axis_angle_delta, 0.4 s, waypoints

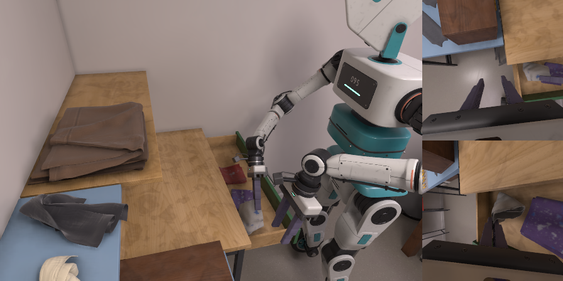R 448 84 750, 2 65 -76, -3 -76 -65, 4. L 457 328 909, 20 3 -98, 14 -99 0, 50. Base. Camera 736 825 1575, -10 -83 -55, -99 10 3

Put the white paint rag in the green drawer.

right position: -1.0 -1.4 -2.1; rotation: -0.99 0.10 0.09 2.0; gripper: 0.0
base: 0.0 0.0 0.0
